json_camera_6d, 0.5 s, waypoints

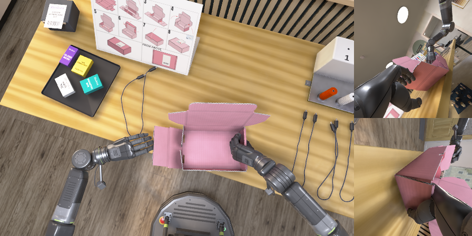R 253 91 940, 15 -58 80, -98 3 21, 6, tips 15 35 124, 21 57 124, 4 55 125, -13 54 121, -27 56 109. L -114 105 893, 73 -21 66, -64 16 76, 49, tips 15 -15 124, 21 -79 126, 3 -79 125, -13 -79 122, -28 -82 110. Base. Camera 1823, -1 -23 -97
{"right": {"position": [0.253, 0.091, 0.940], "rotation": [0.141, 0.815, 0.563, -0.978, 0.027, 0.206], "gripper": 0.006, "thumb": [0.015, 0.035, 0.124], "index": [0.021, 0.057, 0.124], "middle": [0.004, 0.055, 0.125], "ring": [-0.013, 0.054, 0.121], "little": [-0.027, 0.056, 0.109]}, "left": {"position": [-0.114, 0.105, 0.893], "rotation": [0.264, 0.964, 0.019, -0.636, 0.159, 0.755], "gripper": 0.049, "thumb": [0.015, -0.015, 0.124], "index": [0.021, -0.079, 0.126], "middle": [0.003, -0.079, 0.125], "ring": [-0.013, -0.079, 0.122], "little": [-0.028, -0.082, 0.110]}, "base": [0.000, 0.000, 0.000]}

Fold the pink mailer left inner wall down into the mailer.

{"right": {"position": [0.253, 0.093, 0.947], "rotation": [0.145, 0.800, 0.582, -0.977, 0.025, 0.210], "gripper": 0.000, "thumb": [0.015, 0.041, 0.122], "index": [0.021, 0.056, 0.124], "middle": [0.004, 0.053, 0.123], "ring": [-0.013, 0.054, 0.121], "little": [-0.027, 0.056, 0.109]}, "left": {"position": [-0.070, 0.087, 0.873], "rotation": [0.209, 0.978, -0.025, -0.646, 0.157, 0.747], "gripper": 0.061, "thumb": [0.015, -0.009, 0.124], "index": [0.021, -0.085, 0.126], "middle": [0.004, -0.085, 0.125], "ring": [-0.013, -0.084, 0.122], "little": [-0.027, -0.087, 0.110]}, "base": [0.000, 0.000, 0.000]}
